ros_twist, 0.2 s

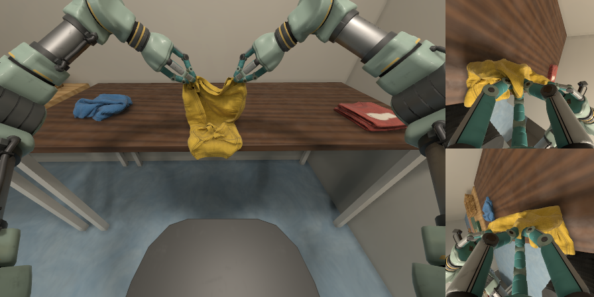R 639 -52 994, 37 65 -66, -66 -32 -68, 0, tips 0 -8 147, 8 3 150, -6 4 148. L 638 106 994, 38 -64 -67, 66 -31 68, 1, tips 0 8 147, 8 -6 148, -6 -6 148. Base. Head 0 40. Camera 110 0 1132, 76 0 -65, 0 -100 0

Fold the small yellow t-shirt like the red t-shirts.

right_twist: {linear: {x: 0.153, y: 0.006, z: 0.005}, angular: {x: -0.02, y: 0.02, z: 0.00}}
right_gripper: {position: 0.055}
right_thumb: {thumb_x: 0.000, thumb_y: 0.000, thumb_z: 0.000}
right_index: {index_x: 0.000, index_y: 0.000, index_z: 0.000}
right_middle: {middle_x: 0.000, middle_y: 0.000, middle_z: 0.000}
left_twist: {linear: {x: 0.153, y: 0.003, z: 0.008}, angular: {x: 0.00, y: 0.00, z: 0.00}}
left_gripper: {position: 0.049}
left_thumb: {thumb_x: 0.000, thumb_y: 0.000, thumb_z: 0.000}
left_index: {index_x: 0.000, index_y: 0.000, index_z: 0.000}
left_middle: {middle_x: 0.000, middle_y: 0.000, middle_z: 0.000}
cmd_vel: {linear: {x: 0.000, y: 0.000}, angular: {z: 0.00}}
head: {pan: 0.00, tilt: 0.00}
